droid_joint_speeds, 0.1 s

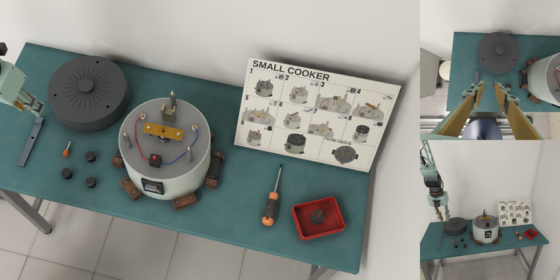R joints 4 28 126 -3 14 6, 692 -54 994, 21 -3 -98, -11 -99 1, 38. Torso joints 146. Base. Camera 167 -679 2141, 43 10 -90, 24 -97 0

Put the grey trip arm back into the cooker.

[-0.21, 0.34, -0.09, -0.03, -0.05, 0.00, 0.79, 0.000, 0.000, 0.000, 0.00]
